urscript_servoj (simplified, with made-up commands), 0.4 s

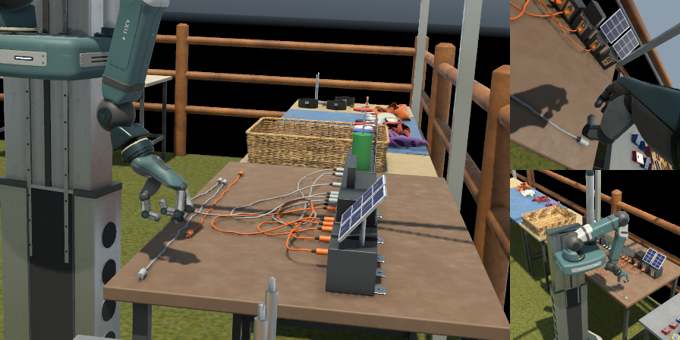R joints -85 66 130 -53 -16, 88 377 87, 16 1 -99, -13 99 -1, 10, tips 18 29 106, 17 65 107, 7 43 74. Torso joints 878. Base. Camera 1319 1031 498, -91 -35 -21, -37 93 4
servoj([-1.4852, 1.1438, 2.2708, -0.9269, -0.2714])
rq_move(229)
set_thumb([0.018, 0.029, 0.106])
set_index([0.017, 0.065, 0.107])
set_middle([0.007, 0.043, 0.074])
set_torso([0.878])
set_base([0.000, 0.000, 0.0000])

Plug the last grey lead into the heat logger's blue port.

servoj([-1.4877, 1.1437, 2.2713, -0.9274, -0.2704])
rq_move(228)
set_thumb([0.018, 0.030, 0.106])
set_middle([0.007, 0.043, 0.075])
set_base([0.060, 0.000, -0.0154])
